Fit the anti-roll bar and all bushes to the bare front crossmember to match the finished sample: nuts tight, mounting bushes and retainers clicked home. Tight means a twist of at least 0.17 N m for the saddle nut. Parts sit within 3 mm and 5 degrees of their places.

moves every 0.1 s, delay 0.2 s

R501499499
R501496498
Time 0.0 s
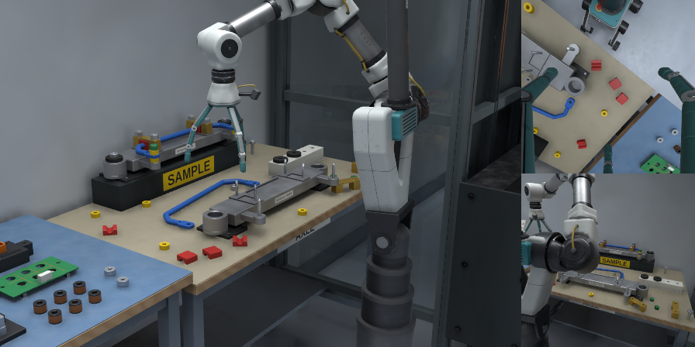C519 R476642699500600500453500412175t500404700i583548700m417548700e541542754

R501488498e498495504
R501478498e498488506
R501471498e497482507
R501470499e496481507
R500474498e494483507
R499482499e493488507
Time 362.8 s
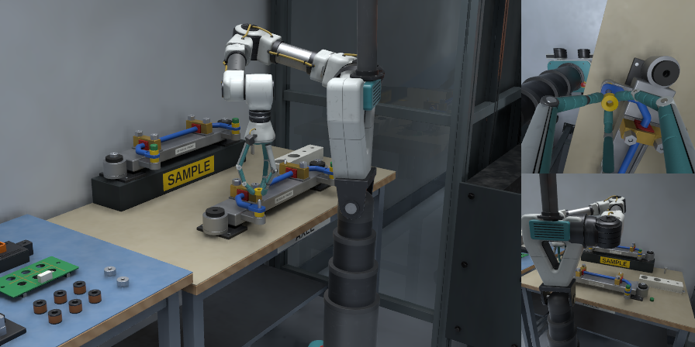C519 R498674728500600500433500574021t500486699i516510699m485510699e487583813

hold
hold
R501503498499500500500
R502507497498500501500
R502511497
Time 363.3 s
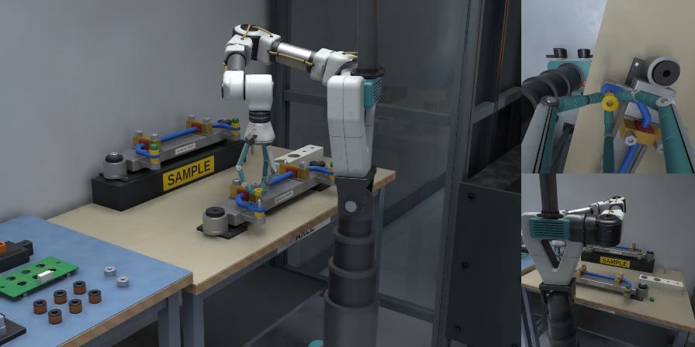C519 R498674728500600500433500574021t500486699i516510699m485510699e487583813

R501511497
R501514497t500510497i481492493m518491493
R501517498
R501517499
R501514499t500508498i486493495m513493496
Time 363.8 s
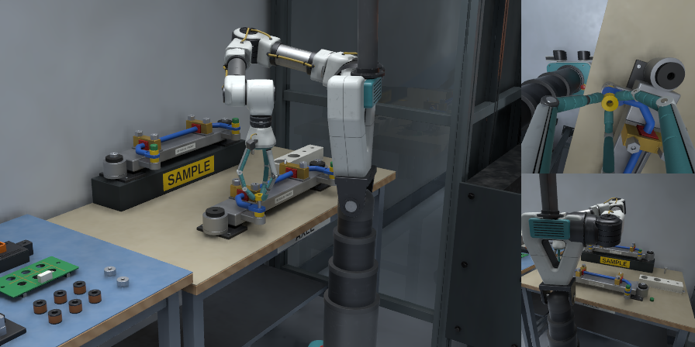C519 R498678727499600498433501574021t500486699i516510699m485510699e486586813

Rt500503500i495498499m505498499
Rt500499500i501500500m500501500
Ri501501500m499501500
Rt500498499i501501499m499501499
R500500499t500498500i501501500m498501500
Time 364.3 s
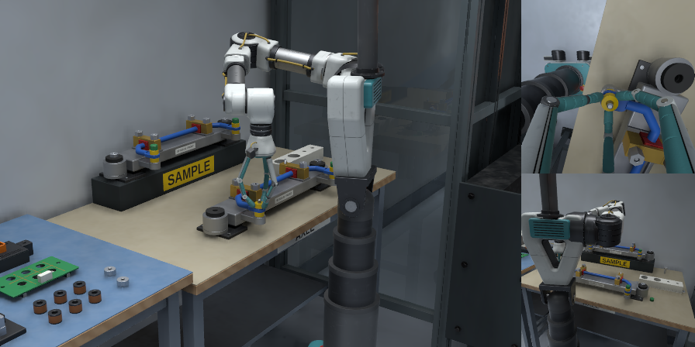C519 R498684727499600498433501574023t500485699i516511700m484510700e485589813

Rt500493500i505502500m495502500
Rt500493500
Rt500494500i503501500m497501500
hold
Rt500499501
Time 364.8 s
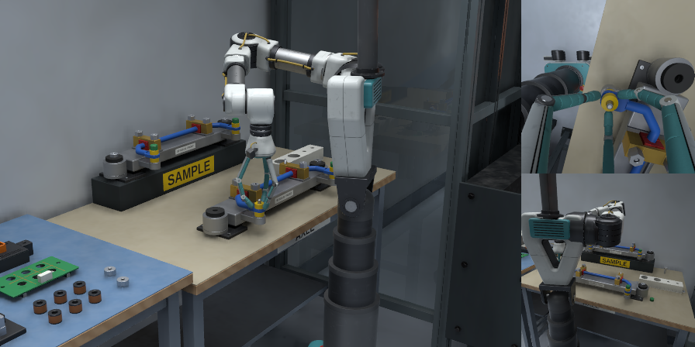C519 R498684727499600498433501574035t500478699i521513699m479513699e485589813

hold
Rm500499500
Ri500499500
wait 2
R501492498
R501483498
R501471499
R501463501i499500500m501500500
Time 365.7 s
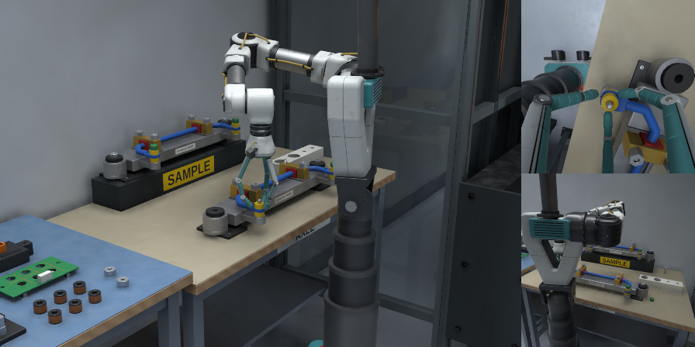C519 R498684727499600498433501574037t500475700i522512699m478512699e485589813

R502465509500502500500
R502473518500505500500
R503485533500509499500
R504493546500512499500
R506498557501515499500
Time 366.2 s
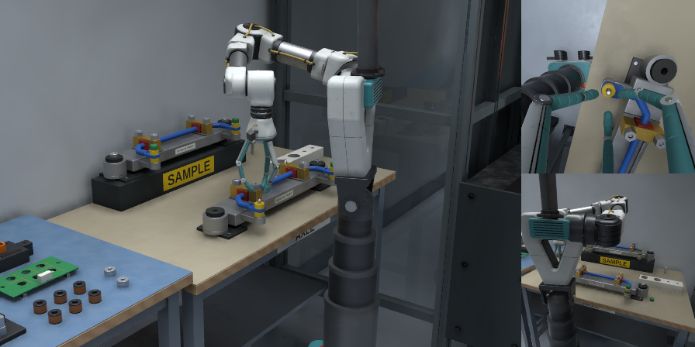C519 R498671730499600498434501575036t500475700i521512699m479512699e489582817

R507499564501517500500
R507499567501518500500
R507499567501518500500
R507500567501518499500
R507500567501518499500e578510551
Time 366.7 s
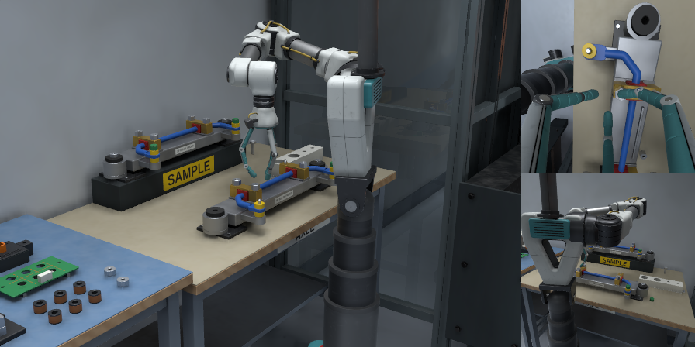C519 R500670753499600498451501587036t500475700i521512699m479512699e506584842

R507500567501518499500
R507499568501518499500
R506498568501518500500
R506499568501518500500
R507499567502518500500
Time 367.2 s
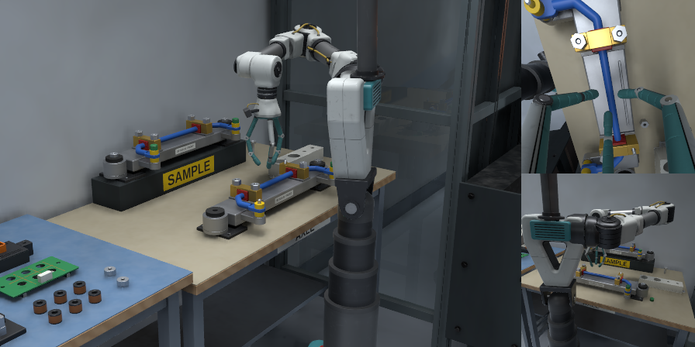C519 R502670782500600498476502597036t500475700i521512699m479512699e537589864

R507500566502517499500
R506504561502516499500
R506512555501515499500
R504526543501512500500
R503540530501508500500
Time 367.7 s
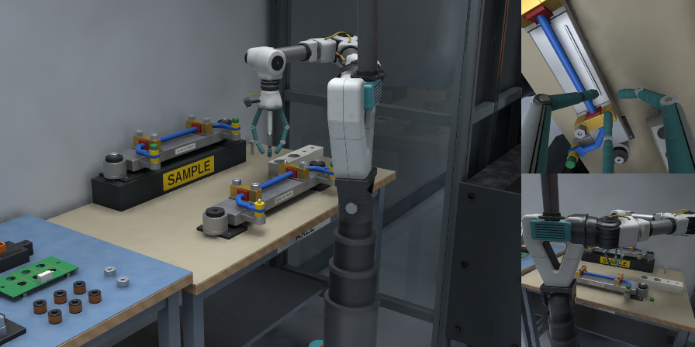C519 R504670811500600499501501600036t500475700i521512699m479512699e569597871

R502551516501504500500e513511500
R501555506e503508500
R501546500
R501534499
R501518499
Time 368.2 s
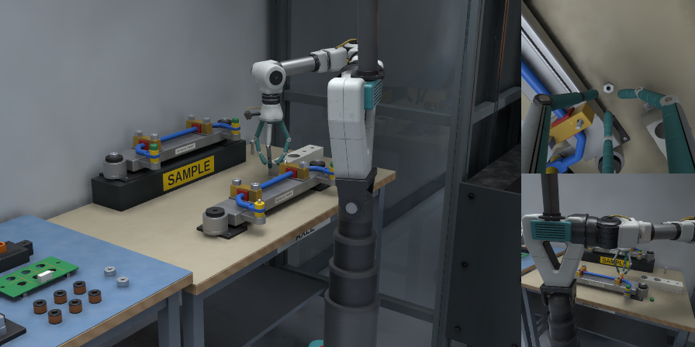C519 R504687824501600499513501599036t500475700i521512699m479512699e578603872

hold
hold
R500499498
hold
hold
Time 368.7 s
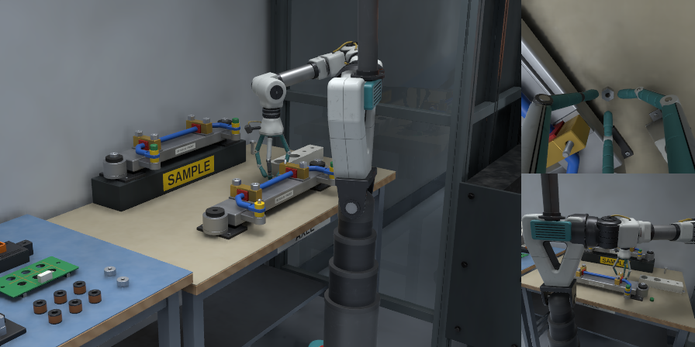C519 R505696824500600499513501599036t500475700i521512699m479512699e577604872

R501503498
R501508498
R501514498501500500500
R500517499
R500516499
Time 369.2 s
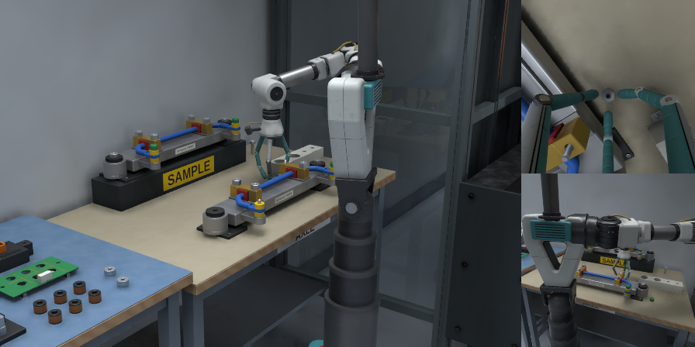C519 R505697824500600500513500599036t500475700i521512699m479512699e576604872

R501513499
hold
R501503498
hold
Rt500503500i498499500m502499500
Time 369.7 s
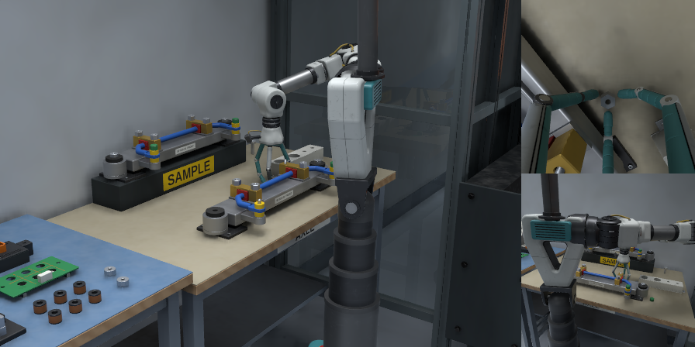C519 R505703824500600500513500599036t500475700i521512699m479512699e574606872

Rt500506500i496498500m504498500
Ri496498500m504498500
Rt500506500i496498500m504498500
Rt500506500i496498500m504498500
Rt500502500i496497500m504498500
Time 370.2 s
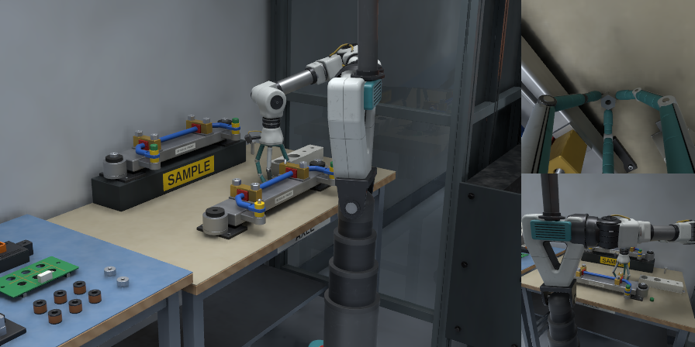C519 R505704824500600500513500599027t500481700i518510699m482510699e574606872

Rt500504499i496497499m504497499
Rt500512495i486491494m514491494
Rt500520492i477487490m523486490
Rt500521491i474485488m526485488
Rt500517494m526487489
Rt500510497i472490489m528490489
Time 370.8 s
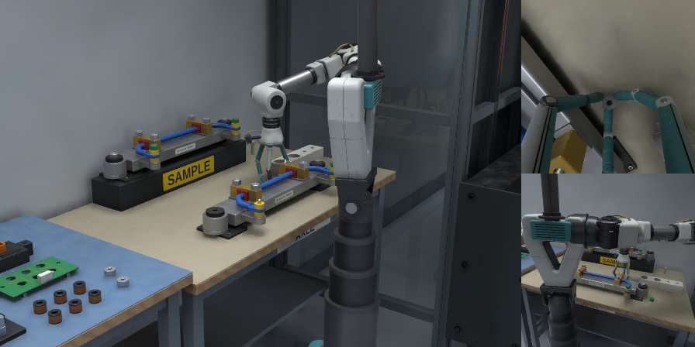C519 R505704824500600500513500599019t500487698i516508699m484508699e574606872

Rt500507498i472492489m529492489
Ri471493489
Ri471494489m529493489
Ri471495489m529494489
Ri472495490
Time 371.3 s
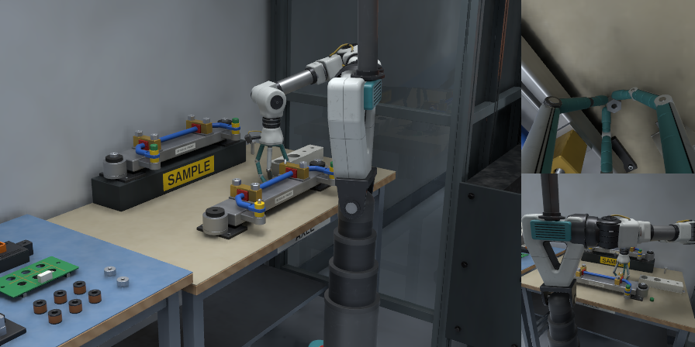C519 R505704824500600500513500599013t500493696i515505698m485505698e574606872

R500495499t500506498i472496490m529495490
R500487499
R500472499t500505498i471496489m529495489
R501455498t500504499
R501441498t500503499i471496489m530495488
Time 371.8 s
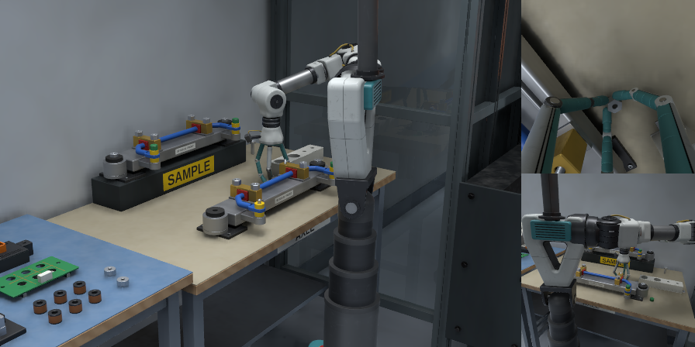C519 R505703824500600500513500599013t500494696i515506698m485507699e575606872

R501434498i470496489
R502436498500495500500t500502500i470497489
R503443496500488500500t500501500m531495488
R506457495500477500500m531496488
R508472493500465499500t500501500
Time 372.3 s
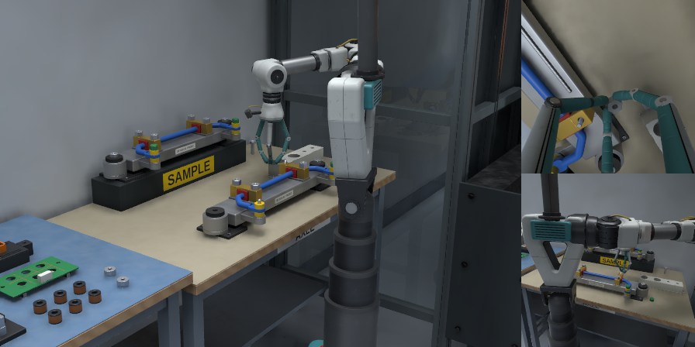C519 R505680824499600500512500599013t500494696i515507698m485507699e579602872

R510486492501453499500m532496488e508497499
R512494490501444499500
R514497490500439500500t500501500
R515499489500437499500
R515499490500436499500
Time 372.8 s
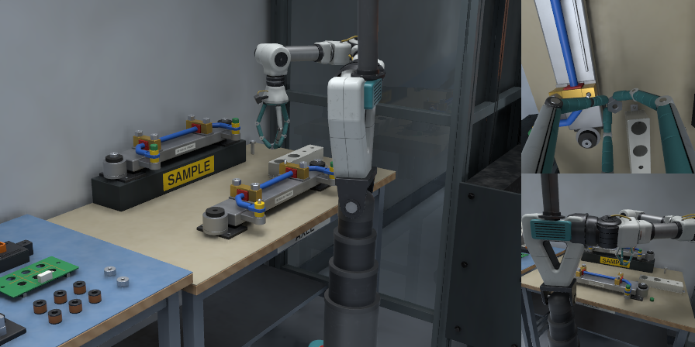C519 R508669822500600501461499592013t500494697i515507698m485508699e581600871

R514499489500436499500
R513499490500441500500
R512500491500449500500
R509503493500462500500t500500499
R506508495500476499500
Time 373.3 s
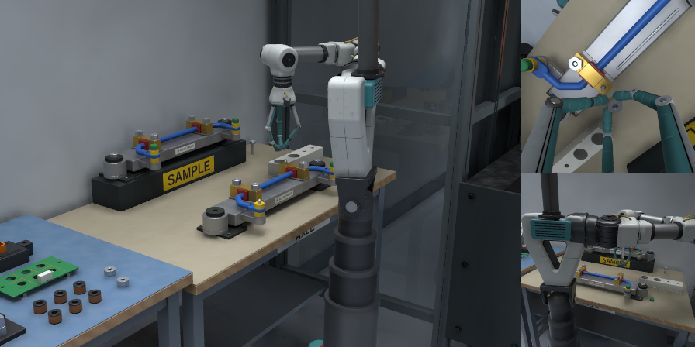C519 R514669818500600500403500526013t500494697i515507698m485508699e584601871

R503509497500487499500t500499500
Rt500500501
R501502498t500511495i476488490m525487489
hold
R500499498500500501500t500510495
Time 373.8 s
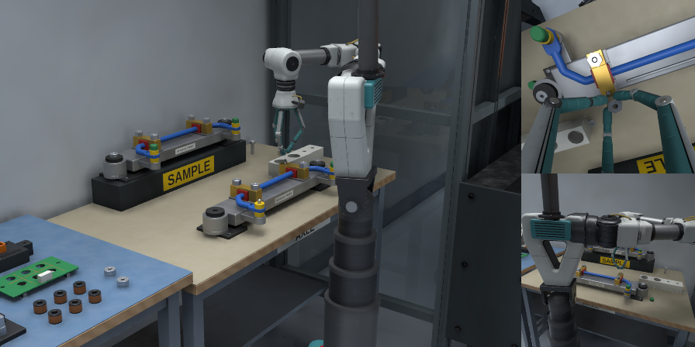C519 R516672816501600500401501489014t500493697i515507698m485508699e585602871

Ri475490490m526489490
Rt500509497i475491490m526490490
R501499499500499500500
R502500500500496500500
R503501500500491500500
